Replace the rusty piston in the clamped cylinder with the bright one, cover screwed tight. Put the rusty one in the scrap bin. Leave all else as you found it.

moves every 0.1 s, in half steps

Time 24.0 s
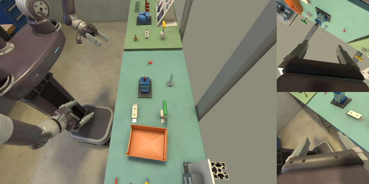C558 R422646320530561573580526446094e405542275 L439628422581543461520542589094e402537461

R498498500 L498498500
B505501503
B516503510
B531507520
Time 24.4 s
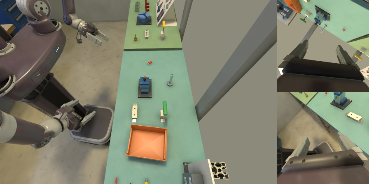C558 R426645321529561574581526447094e409541276 L441627423582543463518542589094e403537461

B543510528
B550512532
B552512533
B547510530
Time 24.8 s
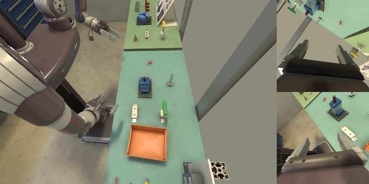C558 R455646330521561576585527455094e438542283 L460628434585544471509542590094e416537467

B536508524
B521505514
hold
hold
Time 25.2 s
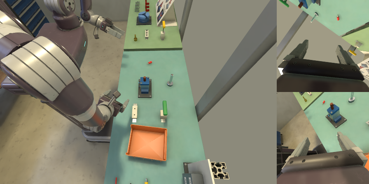C558 R463646335518561577587527458094e453541288 L465628438586543474506542591094e421537471

hold
L502500498
hold
hold
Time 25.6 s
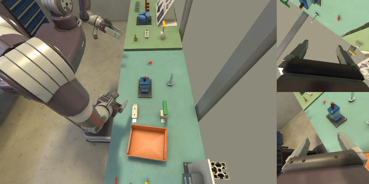C558 R462646334518561577587527458094e452542288 L465628437586543474506542591094e422537470

hold
hold
hold
hold
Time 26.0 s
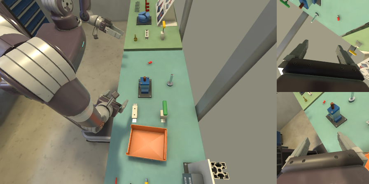C558 R462646334518561577587526458094e453541288 L464628438586543474506542591094e421537471

R498502498496494502500
R498508496490484505500
R499514490483474508500
R504522478471466511500
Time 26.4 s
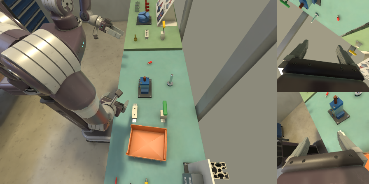C558 R462648333505569573591527468094e455540291 L465628438586543474506542591094e422537470

R520524460455464508500
R549520443442464502500
R584508433433470489500
R618490434431476475500
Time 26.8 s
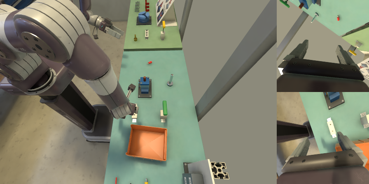C558 R476652320494593536597513482094e460533303 L465628438586543474506542591094e422537470

R642464448436482462500
R651440467445488453500
R642426488459492452500
R613428505472494457500
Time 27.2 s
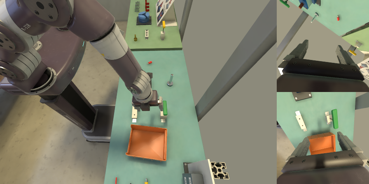C558 R507639315523597503597477492094e459523316 L465628438586543474506542591094e421537470

R577444510483496468500
R539468506492498483500
hold
hold
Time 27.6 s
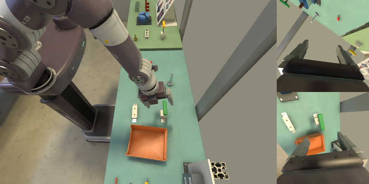C558 R515634317534594498594466495094e458520320 L465628438586543474506542591094e421537471

hold
hold
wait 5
R496498498
hold
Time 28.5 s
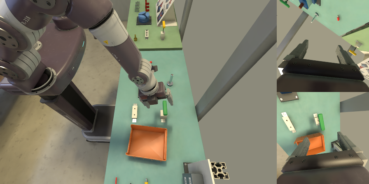C558 R514634316534594498594466495094e458520320 L465628438586543474506542591094e421537471

hold
hold
R504512504501500506466
R511530509501500514500
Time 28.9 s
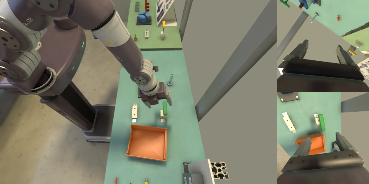C558 R515636317531595498595469495068e459521321 L465628438586543474506542591094e421537470

R521552514504498524500
R528568519505498530500
R530580521505498534500
R530582521505498532500
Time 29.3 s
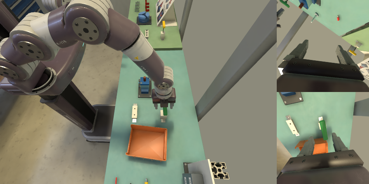C558 R521651321508600502600492495060e469538322 L465628438586544474506542591094e422537470

R520580516504498522500
R507576507503500510500
R500562504
R498548500
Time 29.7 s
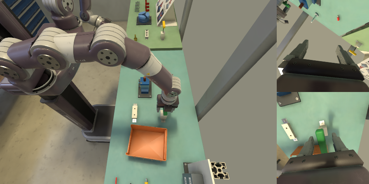C558 R523666323500600503600500496060e475558323 L465628438586543474506542591094e421537471

R498536500
R500524500
R500512500
hold
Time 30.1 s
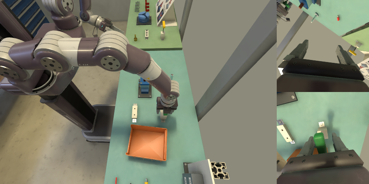C558 R524671324500600503600500496060e475563323 L465628438586543474506542591094e421537471

hold
R498498498500500500460
R498498498500500500460
R498498498500500500460
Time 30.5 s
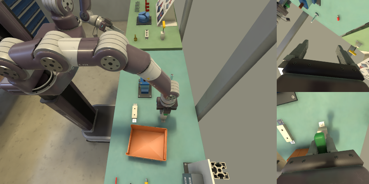C558 R523671324500600503600500496024e475563323 L465628438586543474506542591094e421537471

R498498498500500500475
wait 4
R498496498
hold
hold
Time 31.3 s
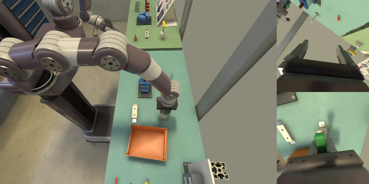C558 R523671323500600503600500496023e475563323 L465628438586543474506542591094e421537471

hold
R498482498
R498464498
R498450496
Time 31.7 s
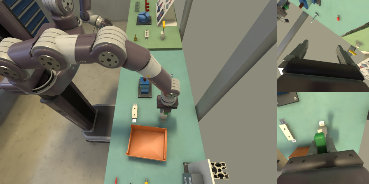C558 R523666323500600503600500496023e475559323 L465628438586543474506542591094e421537471

R498444496
R498444498496500500500
R498446502492500501500
R498430502
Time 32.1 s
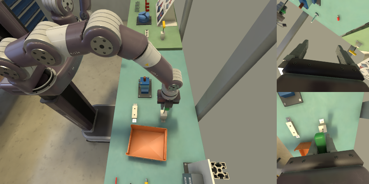C558 R523654324501600500600499496023e473550324 L465628438586543474506542591094e421537471

R496412502
R485408515
R471420535
R456452559
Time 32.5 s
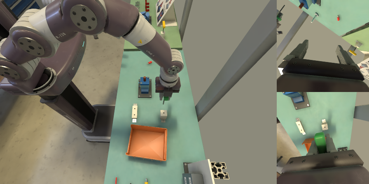C558 R520637329501600500600499496023e468535326 L465628438586543474506542591094e421537471

R446482580
R440496588
R438500588
R436500589
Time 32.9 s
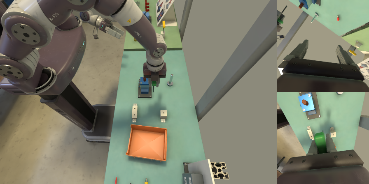C558 R507636347501600499600499496023e462527337 L465628438586543474506542591094e421537471

R436500587
R438500586
R442502582
R454518563
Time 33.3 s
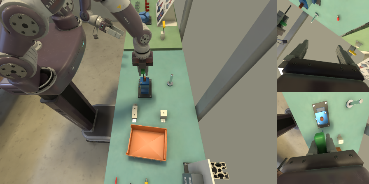C558 R495637365501600499600499496023e457523349 L465628438586543474506542591094e421537470

R470532539
R486530517
R494520505
R498512498
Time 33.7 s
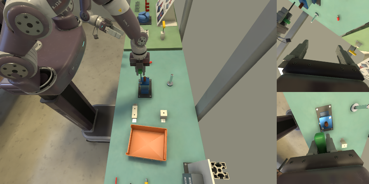C558 R492643369500600500600500496023e457527353 L465628438586543474506542591094e422537470

R498506498
R498500498
hold
hold
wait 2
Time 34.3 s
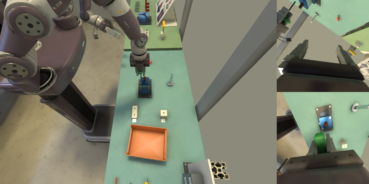C558 R493643369500600500600500496023e458527353 L465628438586543474506542591094e422537470

hold
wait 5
R498506500
R496514502500498500500
R496516502
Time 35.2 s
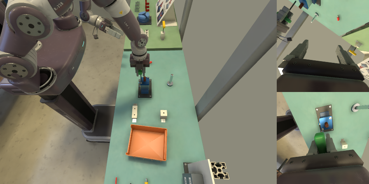C558 R492645369500600500600500496023e458529354 L465628438586543474506542591094e422537470

R496516500
R498514498
R498512498
R498508498
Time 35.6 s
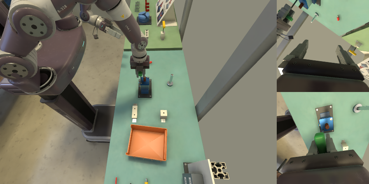C558 R492648370500600500600500496023e459531354 L465628438586543474506542591094e422537470

R498506498
hold
hold
R498500498500456500500
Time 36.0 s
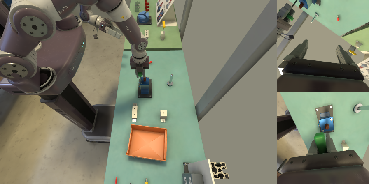C558 R492649370500600500600500496023e460532355 L465628438586543474506542591094e422537470

R498500498500412500500
R498500498502396500500
R498500498502394500500
R498500498500394500500
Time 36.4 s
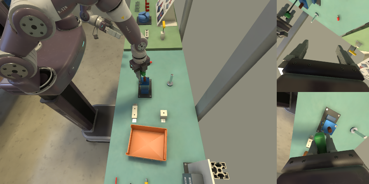C558 R492649370500600500578500562023e459532354 L465628438586543474506542591094e422537470

R498500498500394500500
R498500498500394502500
R498500498500394502500
R498500498500394500500
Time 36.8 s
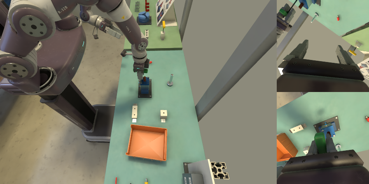C558 R492649370500600500512500599023e460532354 L465628438586543474506542591094e422537470

R498500498500394500500
R498500500500394500500
R498502498500396500500
R498502498502396500500
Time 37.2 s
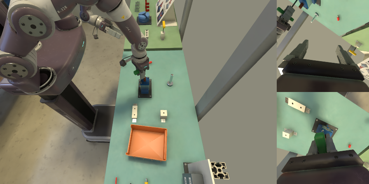C558 R492649370500600499438500578023e459532355 L465628438586543474506542591094e422537470

R498502498502394500500
R498502500500394500500
R498502500500394500500
R498502498500396500500
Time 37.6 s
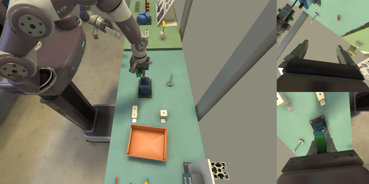C558 R492649370500600499401500511023e459532355 L465628438586543474506542591094e422537470

R498502498502396500500
R498502498502394500500
R498502498500394500500
R496502498500396500500
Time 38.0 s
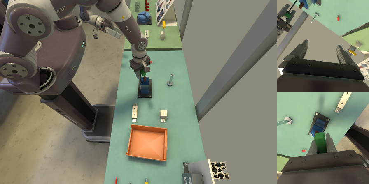C558 R492649370500600499422499438023e459532355 L465628438586543474506542591094e422537470

R496502498502396500500
R498502498502394500500
R498500498502402500500
R498496498500438500500
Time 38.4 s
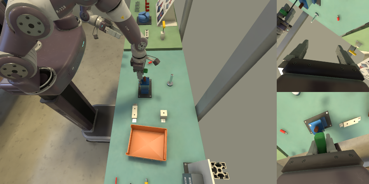C558 R492649370500600500487500401023e459532354 L465628438586543474506542591094e422537470

R498490498500484500500
R498488498500542500500
R498494498502588500500
R498498498500606500500
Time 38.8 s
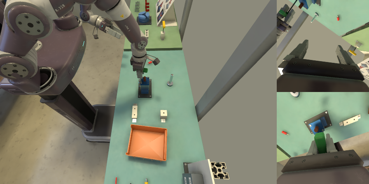C558 R492648370500600500464500407023e459531354 L465628438586543474506542591094e421537470

R498498498500610500500
R498498498500610498500
R500498498500610498500
R498498498500608500500
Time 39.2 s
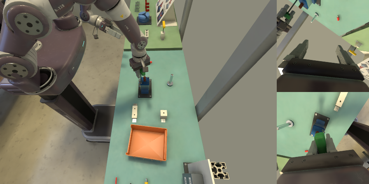C558 R492648370500600500407500462023e458531354 L465628438586543474506542591094e422537470

R498498498500610500500
R498498498500610500500
R498498498500610500500
R500498498500610500500
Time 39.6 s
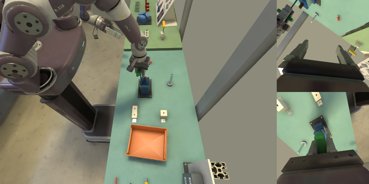C558 R492648370500600500409500542023e458531354 L465628438586543474506542591094e422537470

R500498498500610500500
R498498496500610500500
R498498496500610500500
R498498496500610500500
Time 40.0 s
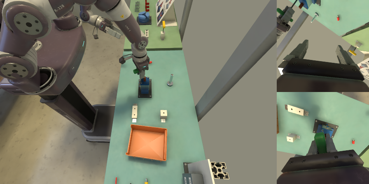C558 R493648370500600500468500595023e458532354 L465628438586543474506542591094e422537470

R498498498500610498500
R498498498500610498500
R496498498500610500500
R496498496500610500500
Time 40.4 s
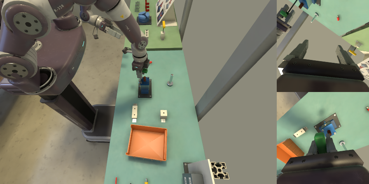C558 R492648370500600500548501588023e458532354 L465628438586543474506542591094e422537470

R498498496500610498500
R498498498500610498500
R498498498500610498500
R498498498500610500500
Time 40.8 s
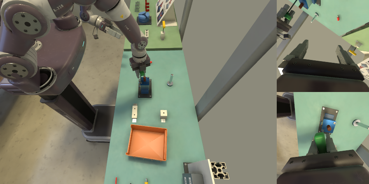C558 R492648370500600499594500534023e458532354 L465628438586543474506542591094e422537470

R498498498502610500500
R498498498500610498500
R498498498500602498500
R496504498500564500500
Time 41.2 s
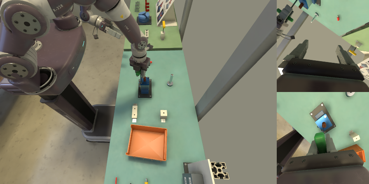C558 R492648370500600500585500447023e458532354 L465628438586543474506542591094e422537470

R496510498500524500500
R498508498
hold
hold
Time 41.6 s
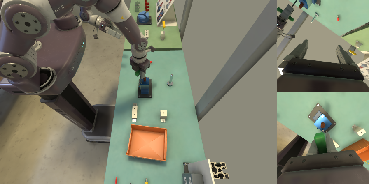C558 R492649370500600500579500439023e458533354 L465628438586543474506542591094e422537470

R498502498500454500500
R498502498500408500500
R498502498500390500500
R498502498502388502500
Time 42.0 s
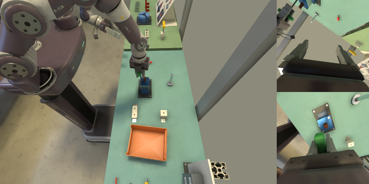C558 R492649370501600499599499486023e458533354 L465628438586543474506542591094e422537470

R500502498502388502500
R498502498500388502500
R498502498500388500500
R498502498500388500500
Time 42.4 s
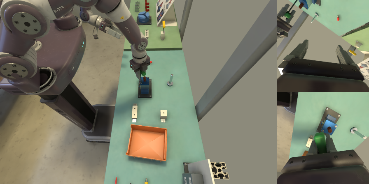C558 R492649370500600499577500563023e458533354 L465628438586543474506542591094e422537470

R498502498502388500500
R498502498500388502500
R498502498500388502500
R498502498500386500500
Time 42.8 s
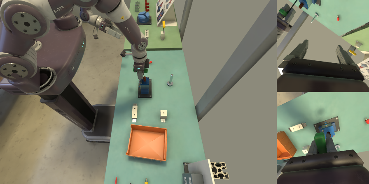C558 R492649370500600500507500600023e458533354 L465628438586543474506542591094e422537470

R498502498500386500500
R498502498500388500500
R498502498500388500500
R498502498500388500500
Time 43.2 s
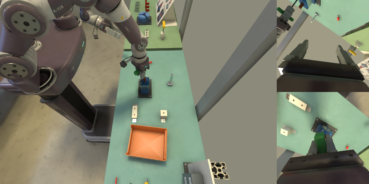C558 R492649370500600500431500572023e458533354 L465628438586543474506542591094e422537470

R498502498500388500500
R498502498500388500500
R498502498500388500500
R496502498500388500500
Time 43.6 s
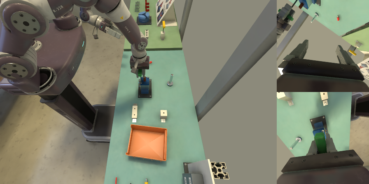C558 R492649370500600500400500499023e458533354 L465628438586543474506542591094e422537470

R496502498500388500500
R498502498500388502500
R498502498500388502500
R496502498502388500500
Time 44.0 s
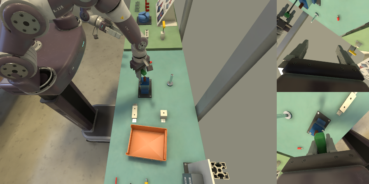C558 R492649370500600499432499426023e458533354 L465628438586543474506542591094e422537470

R496502496502386500500
R496500496500394500500
R498496498500434500500
R498490498500482502500
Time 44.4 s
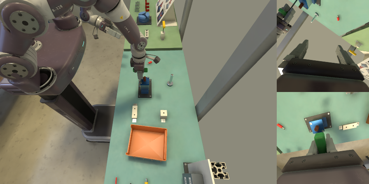C558 R492649370501600500492500400023e458532354 L465628438586543474506542591094e422537470

R498488498500540502500
R496494498502586498500
R498498498500606498500
R498498498500610500500
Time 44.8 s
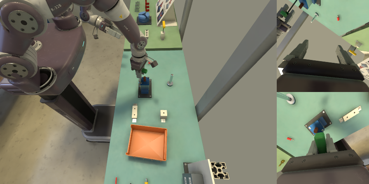C558 R492648370500600500447500415023e457532354 L465628438586543474506542591094e421537470

R500498498500610500500
R498498498500610500500
R498498498500610500500
R498498498500610500500
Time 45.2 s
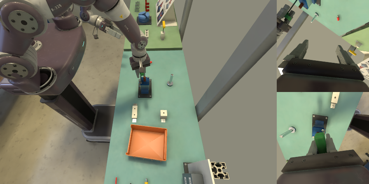C558 R492647370500600500404500472023e457532354 L465628438586543474506542591094e422537470

R498498498500610500500
R498498498500610500500
R500498498500610500500
R500498498500610500500
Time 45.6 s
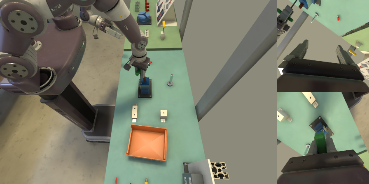C558 R492647370500600500420500559023e457532354 L465628438586543474506542591094e422537470

R498500496500610498500
R498498496500610498500
R498498498500610500500
R498498498500610500500
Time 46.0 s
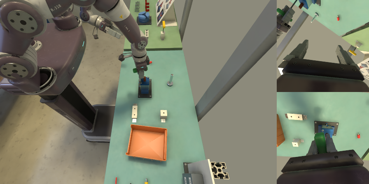C558 R492648370500600500489500599023e457532353 L465628438586543474506542591094e422537470

R498498498500610500500
R498498498500610498500
R498498496500610498500
R498498496500610500500
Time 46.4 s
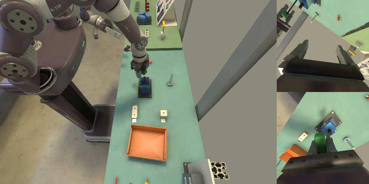C558 R492648370500600500565500576023e457532354 L465628438586543474506542591094e422537470

R498498498500610500500
R498498498500610498500
R496498498500610498500
R496498498500610498500
